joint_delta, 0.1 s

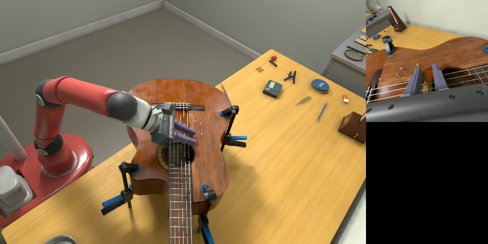R joints 56 16 -25 58 41 57 142, 332 -574 260, 61 -62 -50, -71 -70 0, 25. Torso joints 175. Camera -42 -838 853, 51 41 -76, 70 -71 9

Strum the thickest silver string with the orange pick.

R499497500502499500500499
